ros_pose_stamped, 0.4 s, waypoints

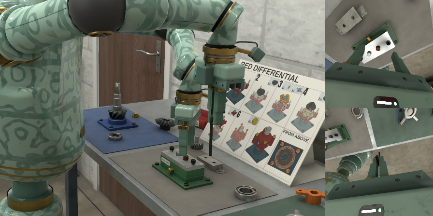R 479 -259 249, 0 1 -100, 54 -84 0, 5. L 431 -10 92, 0 0 -100, -24 -97 0, 76. Base. Camera 390 -1222 540, -2 96 -27, 100 3 3
right_pose: {position: {x: 0.4792, y: -0.2595, z: 0.2493}, orientation: {x: -0.960, y: -0.281, z: -0.001, w: 0.003}}
right_gripper: {position: 0.0055}
left_pose: {position: {x: 0.4309, y: -0.0096, z: 0.0924}, orientation: {x: 0.992, y: -0.122, z: 0.001, w: 0.002}}
left_gripper: {position: 0.0758}
base: {forward: 0.0000, left: 0.0000, turn_left: 0.000}

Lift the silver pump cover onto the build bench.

right_pose: {position: {x: 0.4791, y: -0.2594, z: 0.2494}, orientation: {x: -0.960, y: -0.281, z: -0.001, w: 0.002}}
right_gripper: {position: 0.0003}
left_pose: {position: {x: 0.4212, y: 0.0062, z: 0.0919}, orientation: {x: 0.894, y: -0.448, z: 0.000, w: 0.004}}
base: {forward: -0.0001, left: 0.0000, turn_left: 0.000}
